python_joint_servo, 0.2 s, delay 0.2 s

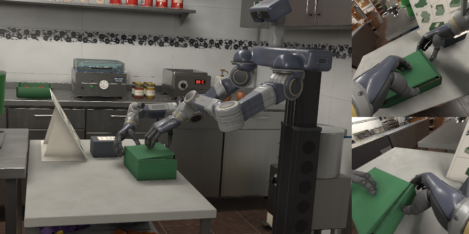R joints 35 53 -58 52 95 -63 -11, 608 -118 63, -27 67 -69, 94 35 -3, 68, tips 15 6 124, 21 89 126, 4 88 125, -13 89 122, -27 89 109. L joints 19 70 -92 98 31 -74 92, 507 -40 106, 6 -25 -97, -100 -5 -5, 66, tips 16 -8 125, 21 -84 126, 4 -92 125, -13 -93 121, -27 -87 109. Torso joints 608. Base. Camera 983 1915 544, -26 -95 -16, -96 26 5
right.servo_j([0.606, 0.923, -1.013, 0.902, 1.651, -1.093, -0.198])
right.gripper.move(0.068)
right.move_thumb(0.015, 0.006, 0.124)
right.move_index(0.021, 0.089, 0.126)
right.move_middle(0.004, 0.088, 0.125)
right.move_ring(-0.013, 0.089, 0.122)
right.move_little(-0.027, 0.089, 0.109)
left.servo_j([0.323, 1.221, -1.601, 1.709, 0.536, -1.297, 1.611])
left.gripper.move(0.066)
left.move_thumb(0.016, -0.008, 0.125)
left.move_index(0.021, -0.084, 0.126)
left.move_middle(0.004, -0.092, 0.125)
left.move_ring(-0.013, -0.093, 0.121)
left.move_little(-0.027, -0.087, 0.109)
torso.move(0.608)
base.move(0.000, 0.000, 0.000)

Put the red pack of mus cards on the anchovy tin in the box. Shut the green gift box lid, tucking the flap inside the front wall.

right.servo_j([0.891, 0.787, -1.126, 1.327, 1.262, -0.796, -0.009])
right.gripper.move(0.046)
right.move_thumb(0.015, 0.022, 0.124)
right.move_index(0.021, 0.095, 0.126)
right.move_middle(0.004, 0.068, 0.126)
right.move_ring(-0.013, 0.069, 0.122)
right.move_little(-0.027, 0.071, 0.110)
left.servo_j([0.240, 1.255, -1.545, 1.570, 0.737, -1.364, 1.487])
left.gripper.move(0.065)
left.move_thumb(0.016, -0.007, 0.125)
left.move_middle(0.004, -0.090, 0.125)
left.move_ring(-0.012, -0.090, 0.121)
left.move_little(-0.028, -0.087, 0.109)
